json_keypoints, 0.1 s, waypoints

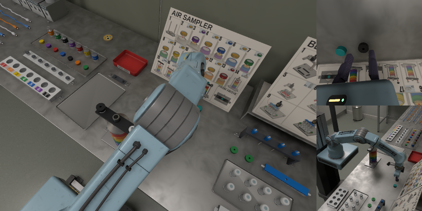R 707 -3 48, 0 0 -100, -14 99 0, 39. Base. Camera 285 -125 664, 45 26 -86, 55 -83 4
{"arm": {"points": [706.7, -3.3, 168.1, 711.1, -32.5, 48.0, 702.7, 26.2, 48.1]}, "base": [0.0, 0.0, 0.000]}

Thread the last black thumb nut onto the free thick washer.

{"arm": {"points": [706.4, -1.0, 164.7, 711.3, -31.5, 44.9, 702.9, 28.3, 44.6]}, "base": [0.1, 0.1, 0.000]}
